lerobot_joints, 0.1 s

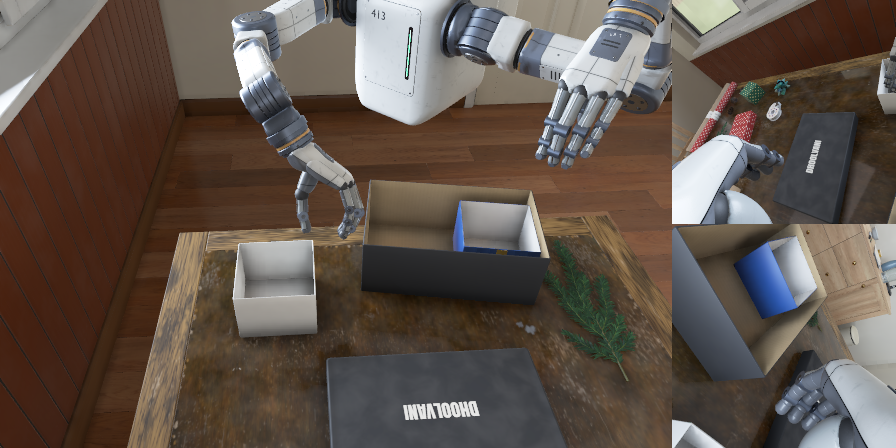R joints 88 -5 -85 50 113 -66 -91, 484 169 168, 37 20 -91, -66 74 -11, 42, tips 15 18 124, 21 75 125, 4 75 125, -12 76 122, -27 78 110. L joints -52 81 105 103 94 -106 5, 300 438 363, 0 0 -100, -100 0 0, 96, tips 15 12 123, 21 -106 124, 4 -106 125, -13 -107 122, -28 -104 102. Torso joints 508. Camera 960 618 732, -57 -51 -65, -66 75 0
{"right_j1.pos": 88.1, "right_j2.pos": -5.4, "right_j3.pos": -84.9, "right_j4.pos": 50.3, "right_j5.pos": 113.0, "right_j6.pos": -66.4, "right_j7.pos": -90.9, "right_grip.pos": 44, "right_thumb_x.pos": 14.6, "right_thumb_y.pos": 18.2, "right_thumb_z.pos": 124.4, "right_index_x.pos": 20.6, "right_index_y.pos": 75.5, "right_index_z.pos": 125.1, "right_middle_x.pos": 3.8, "right_middle_y.pos": 75.4, "right_middle_z.pos": 124.8, "right_ring_x.pos": -12.2, "right_ring_y.pos": 75.8, "right_ring_z.pos": 122.0, "right_little_x.pos": -27.4, "right_little_y.pos": 77.7, "right_little_z.pos": 109.7, "left_j1.pos": -51.8, "left_j2.pos": 81.2, "left_j3.pos": 105.3, "left_j4.pos": 103.1, "left_j5.pos": 93.6, "left_j6.pos": -106.0, "left_j7.pos": 4.8, "left_grip.pos": 100, "left_thumb_x.pos": 15.0, "left_thumb_y.pos": 12.0, "left_thumb_z.pos": 123.1, "left_index_x.pos": 21.1, "left_index_y.pos": -105.7, "left_index_z.pos": 124.2, "left_middle_x.pos": 4.0, "left_middle_y.pos": -106.2, "left_middle_z.pos": 125.3, "left_ring_x.pos": -12.6, "left_ring_y.pos": -106.9, "left_ring_z.pos": 121.5, "left_little_x.pos": -28.2, "left_little_y.pos": -104.4, "left_little_z.pos": 102.2, "t1.pos": 507.6}

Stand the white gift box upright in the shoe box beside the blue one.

{"right_j1.pos": 87.9, "right_j2.pos": -5.5, "right_j3.pos": -85.0, "right_j4.pos": 47.8, "right_j5.pos": 113.0, "right_j6.pos": -66.6, "right_j7.pos": -93.8, "right_grip.pos": 44, "right_thumb_x.pos": 14.7, "right_thumb_y.pos": 18.1, "right_thumb_z.pos": 124.4, "right_index_x.pos": 20.6, "right_index_y.pos": 75.5, "right_index_z.pos": 125.0, "right_middle_x.pos": 3.8, "right_middle_y.pos": 75.5, "right_middle_z.pos": 124.8, "right_ring_x.pos": -12.2, "right_ring_y.pos": 75.7, "right_ring_z.pos": 121.9, "right_little_x.pos": -27.2, "right_little_y.pos": 77.5, "right_little_z.pos": 109.5, "left_j1.pos": -51.8, "left_j2.pos": 81.3, "left_j3.pos": 105.3, "left_j4.pos": 103.0, "left_j5.pos": 93.7, "left_j6.pos": -106.1, "left_j7.pos": 4.8, "left_grip.pos": 100, "left_thumb_x.pos": 15.0, "left_thumb_y.pos": 12.0, "left_thumb_z.pos": 123.1, "left_index_x.pos": 21.1, "left_index_y.pos": -105.7, "left_index_z.pos": 124.2, "left_middle_x.pos": 4.0, "left_middle_y.pos": -106.2, "left_middle_z.pos": 125.3, "left_ring_x.pos": -12.6, "left_ring_y.pos": -106.9, "left_ring_z.pos": 121.5, "left_little_x.pos": -28.2, "left_little_y.pos": -104.4, "left_little_z.pos": 102.2, "t1.pos": 507.2}
